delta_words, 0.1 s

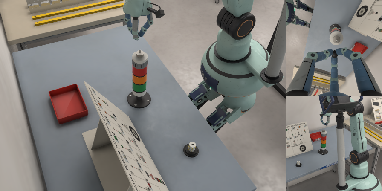R -5 612 843, 1 100 0, -94 1 -35, 9, tips 0 -11 146, 12 6 146, -11 7 145. Base. Camera 1712, 2 74 67, 100 -2 0

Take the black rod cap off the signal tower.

R left 16 down 14 away 30 cw 9 close 9t500513493i481489488m517492490 B500500500
